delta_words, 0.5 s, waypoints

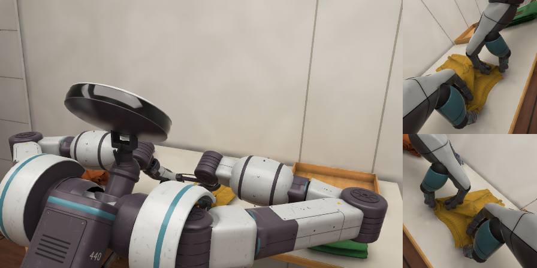R 26 664 1171, 1 100 -3, 6 3 100, 26, tips 21 34 153, 30 80 155, 6 81 154. L -99 664 1225, -2 100 -1, -78 -2 -63, 27, tips 21 -34 153, 30 -81 154, 6 -81 154. Base. Camera 1487, 1 30 96, 100 -3 0

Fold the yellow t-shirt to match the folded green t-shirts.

R right 4 down 3 away 9 tipaway 0 close 15t500507500i500491500m500492500 L right 5 down 3 away 8 tipaway 0 close 14t500493500i500508500m500507501 B500500500
